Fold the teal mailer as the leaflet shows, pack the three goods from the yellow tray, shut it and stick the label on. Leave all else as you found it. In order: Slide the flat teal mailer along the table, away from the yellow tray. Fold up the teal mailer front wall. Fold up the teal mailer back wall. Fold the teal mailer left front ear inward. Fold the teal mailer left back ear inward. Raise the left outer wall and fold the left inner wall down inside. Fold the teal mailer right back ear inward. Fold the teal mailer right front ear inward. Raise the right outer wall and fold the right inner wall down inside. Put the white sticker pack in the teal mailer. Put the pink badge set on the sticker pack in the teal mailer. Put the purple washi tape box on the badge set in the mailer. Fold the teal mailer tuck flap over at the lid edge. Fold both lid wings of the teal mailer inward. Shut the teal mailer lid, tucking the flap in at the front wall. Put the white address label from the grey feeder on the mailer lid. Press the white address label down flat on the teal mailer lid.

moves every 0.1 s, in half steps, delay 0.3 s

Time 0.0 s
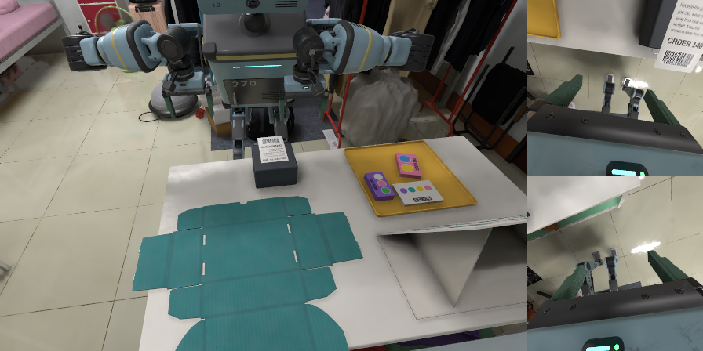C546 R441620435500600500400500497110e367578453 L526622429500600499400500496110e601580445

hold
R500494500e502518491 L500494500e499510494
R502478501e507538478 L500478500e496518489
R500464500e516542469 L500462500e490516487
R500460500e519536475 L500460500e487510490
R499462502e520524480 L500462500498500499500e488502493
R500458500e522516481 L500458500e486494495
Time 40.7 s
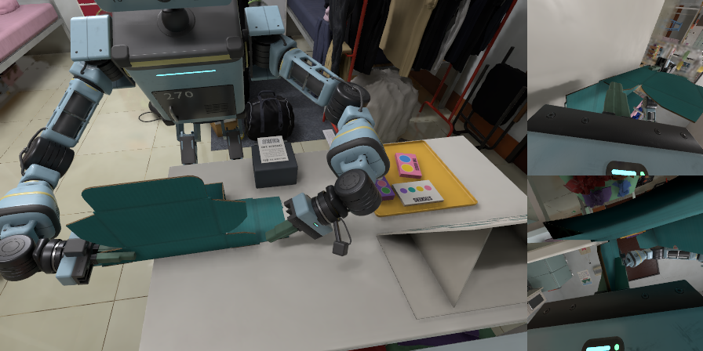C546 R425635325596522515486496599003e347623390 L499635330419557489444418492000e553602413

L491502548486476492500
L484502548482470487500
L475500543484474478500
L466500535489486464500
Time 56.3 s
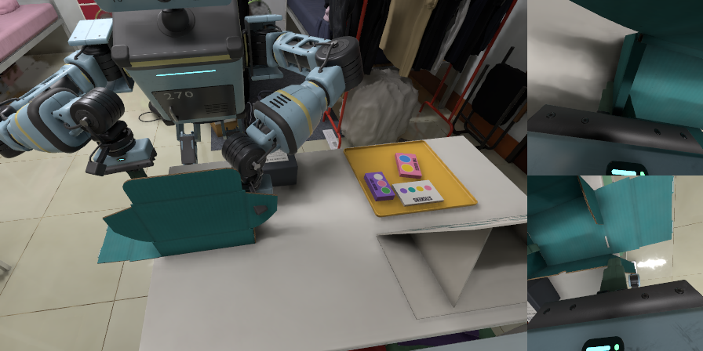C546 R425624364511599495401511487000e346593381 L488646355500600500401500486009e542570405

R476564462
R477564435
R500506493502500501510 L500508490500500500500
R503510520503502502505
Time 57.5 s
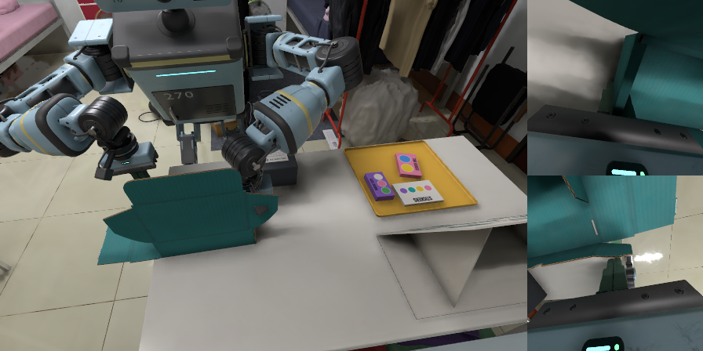C546 R423631369511599499402510485000e343594383 L488647354501600500401501485009e542570405

R500502500
R498512506502500501500
R495522514505500504500 L500502500
R494534508
R495538496
R490526480
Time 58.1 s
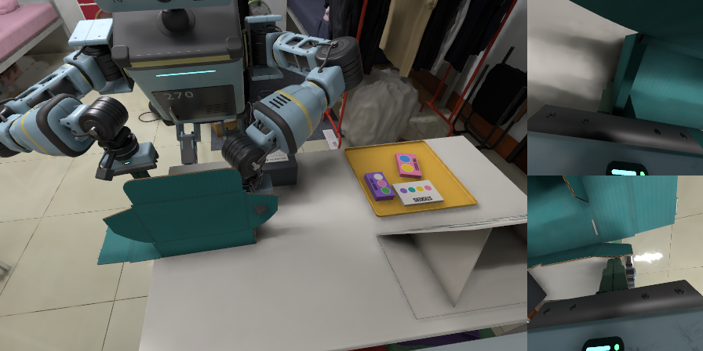C546 R422632369510599500402510486000e343595383 L488646354501600499401501485009e542570405

R486510462
R493502447e505488496
R506500439
R525500441
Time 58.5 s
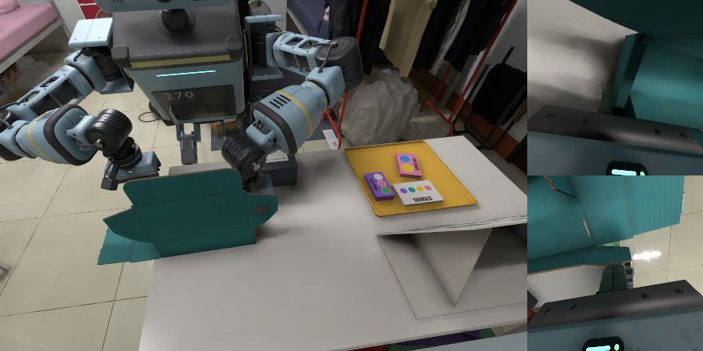C546 R421639368509600501401509486000e342598384 L488647354501600500401501485009e542570405

R542500449
R558500466
R567500488
R567500508
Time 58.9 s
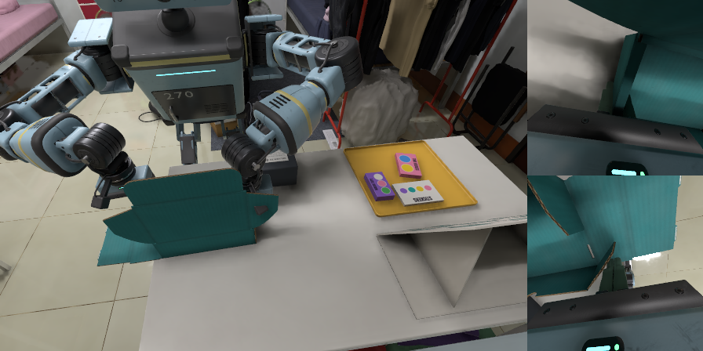C546 R422639356509600502401509486000e346596382 L488647354501600500401501484009e542570405

R559500522
R544500531
R529500535
R517500531
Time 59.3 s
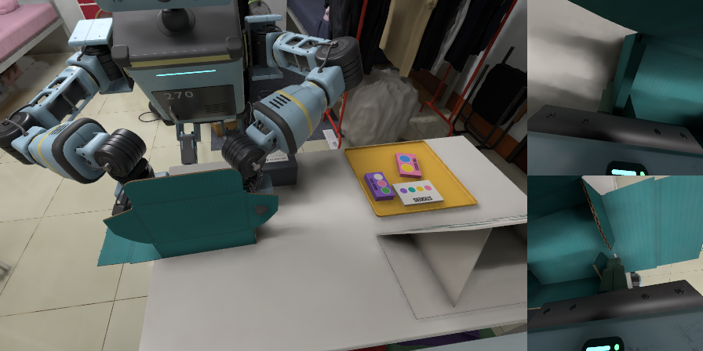C546 R436639353509600501401509486000e359597378 L488647354501600500401501485009e542570405

R509500522
R503500512e501492498
R500498500e498492499
R490486480
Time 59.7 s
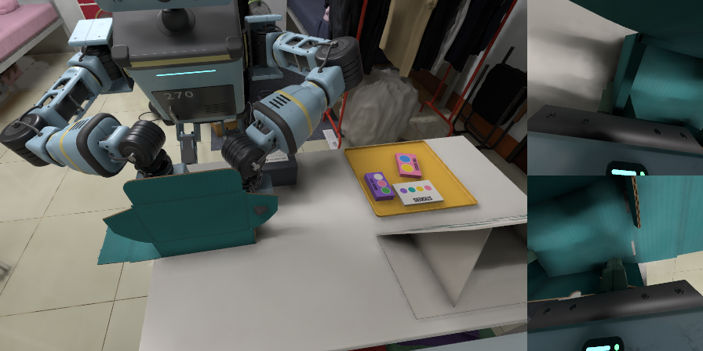C546 R443639359509600501401509486000e364597377 L488647354501600500401501485009e542570405

R479472461
R470450460501502496500
R464434468502502491500
R453444472503500482500
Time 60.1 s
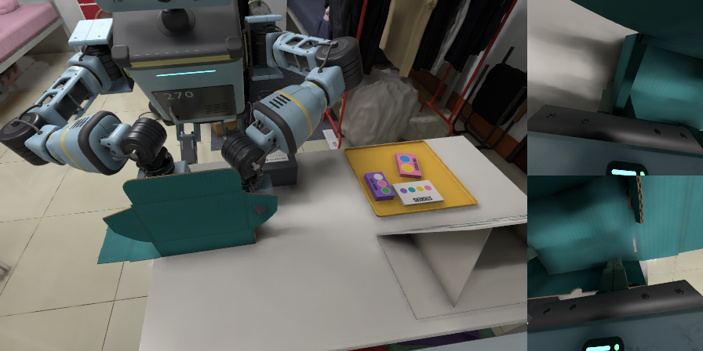C546 R442638359509600501401509486000e363596377 L488647354501600500401501485009e542570405

R443468476504500475500
R424486475505500466500
R411496475506500459500e387528550
R411502478505500461500
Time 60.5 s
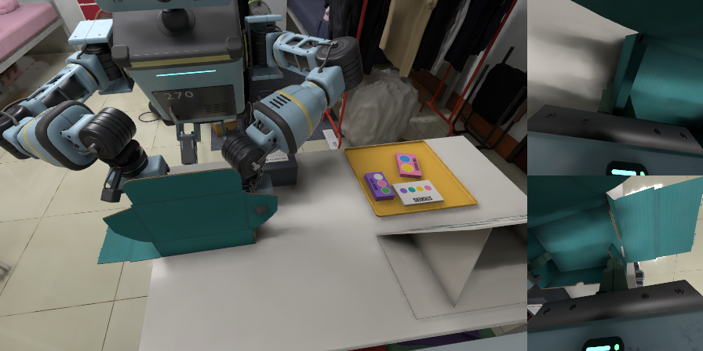C546 R434626352516599502402517487000e356592378 L488647354501600500401501485009e542570405

R422502481505500466500
R447504487504500478500
R470502493501500488500
hold
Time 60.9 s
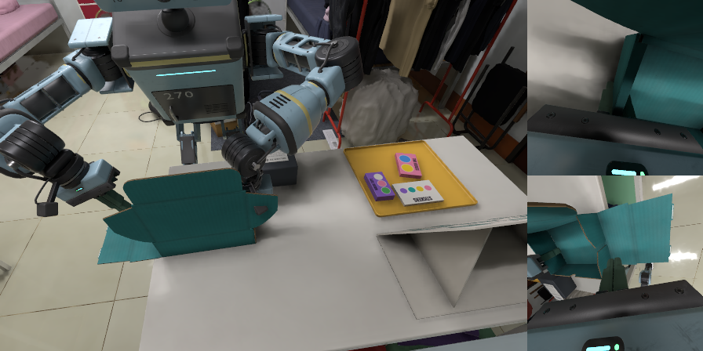C546 R416624346543590506411543488000e334597388 L488647354501600500401501485009e542570405

hold
R501500498500500500500
hold
hold
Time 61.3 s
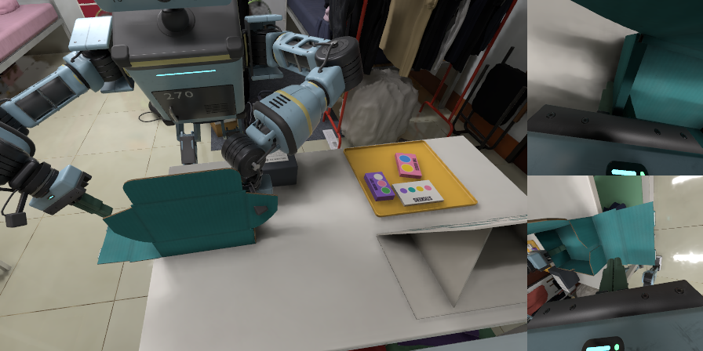C546 R409624344553585507416553488000e327600393 L488647354501600500401501485009e542570405

hold
R452520494503500482500
R407542487506500469500
R408562488505500471500
R442572494503500480500
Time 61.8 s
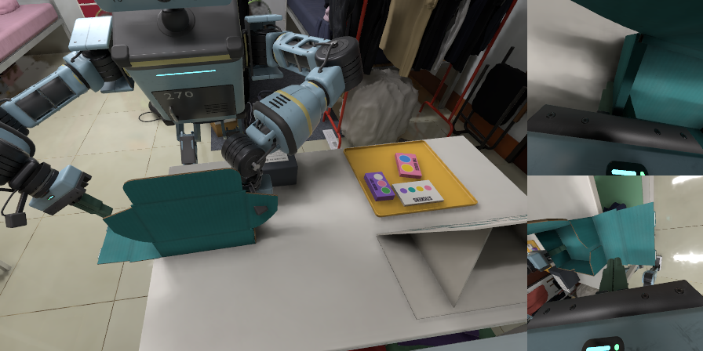C546 R408624344554584507417555488000e327600393 L488647354501600500401501485009e542570405

R474584498
R493588500e501524508
R510578503500500500500
R525556504
